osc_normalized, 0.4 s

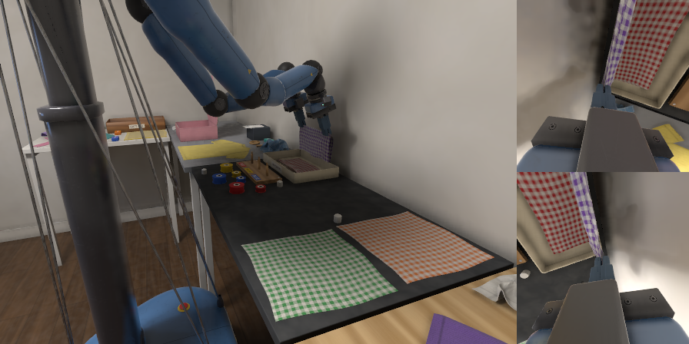R 654 94 940, 34 0 -94, 94 1 34, 2. L 653 288 940, 34 0 -94, -94 -1 -34, 2. Base. Camera 64 -836 1151, 31 89 -32, 94 -33 -1

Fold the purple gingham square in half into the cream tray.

[0.037, 0.070, -0.163, 0.000, 0.000, 0.000, 0.99, 0.034, 0.077, -0.162, 0.000, 0.000, 0.000, 1.00, 0.000, 0.000, 0.000]
